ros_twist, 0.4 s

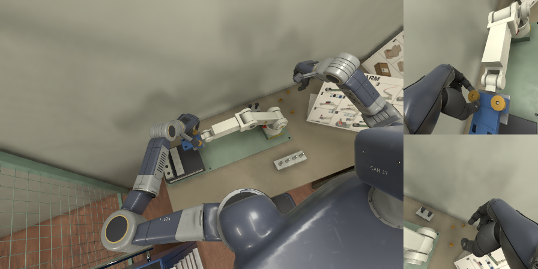R 474 -216 364, 1 0 -100, 99 -17 1, 19, tips 14 23 124, 15 71 126, 7 43 74, -9 40 66, -22 39 59. L 477 249 283, 0 0 -100, -65 76 0, 10, tips 17 -30 124, 16 -64 125, 7 -45 63, -10 -42 56, -22 -42 51. Base. Camera 98 245 1065, 41 -3 -91, -34 -93 -13

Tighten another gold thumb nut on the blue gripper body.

right_twist: {linear: {x: 0.000, y: 0.000, z: 0.000}, angular: {x: 0.00, y: 0.00, z: 0.00}}
right_gripper: {position: 0.019}
right_thumb: {thumb_x: 0.000, thumb_y: 0.000, thumb_z: 0.000}
right_index: {index_x: 0.000, index_y: 0.000, index_z: 0.000}
right_middle: {middle_x: 0.000, middle_y: 0.000, middle_z: 0.000}
right_ring: {ring_x: 0.000, ring_y: 0.000, ring_z: 0.000}
right_little: {little_x: 0.000, little_y: 0.000, little_z: 0.000}
left_twist: {linear: {x: 0.000, y: -0.001, z: 0.000}, angular: {x: -0.01, y: 0.00, z: -1.75}}
left_gripper: {position: 0.000}
left_thumb: {thumb_x: 0.000, thumb_y: 0.000, thumb_z: 0.000}
left_index: {index_x: 0.000, index_y: 0.000, index_z: 0.000}
left_middle: {middle_x: 0.000, middle_y: 0.000, middle_z: 0.000}
left_ring: {ring_x: -0.001, ring_y: -0.006, ring_z: -0.003}
left_little: {little_x: 0.000, little_y: 0.000, little_z: 0.000}
cmd_vel: {linear: {x: 0.000, y: 0.000}, angular: {z: 0.000}}
